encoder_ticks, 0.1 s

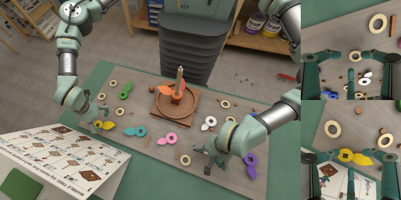R joints 90 28 -113 56 -101 83 89, 632 -277 56, 0 0 -100, -5 100 0, 64, tips 0 -40 142, 35 20 142, -35 20 142. L joints 83 33 -98 75 -120 91 -59, 586 227 49, 0 0 -100, 26 -97 1, 53, tips 0 34 136, 30 -17 135, -30 -17 136. Torso joints 409. Base. Camera 734 94 684, -40 -25 -88, -37 92 -10
3071,2370,758,2687,903,2997,3056,64,0,-40,142,35,20,142,-35,20,142,2997,2421,930,2899,687,3088,1372,53,0,34,136,30,-17,135,-30,-17,136,409,0,0,2048

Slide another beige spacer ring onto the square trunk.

3071,2369,758,2686,903,2997,3055,64,0,-40,142,35,20,142,-35,20,142,2996,2421,930,2901,686,3087,1375,53,0,34,136,30,-18,135,-30,-17,136,409,0,0,2048
